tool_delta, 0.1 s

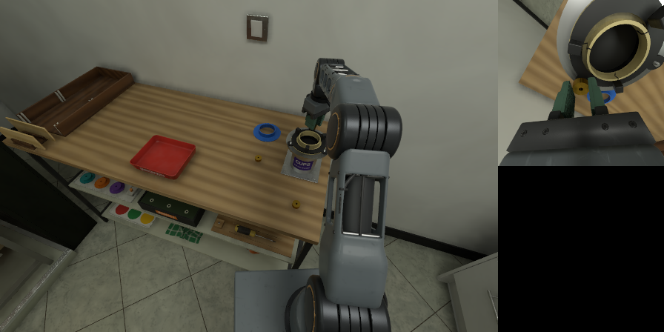R 230 500 621, 0 100 2, -83 1 -55, 25. Base. Head -2 50. Camera 661, 0 77 64, 100 0 0

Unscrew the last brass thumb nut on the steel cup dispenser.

R500500500501501440492 B500500500 E501500
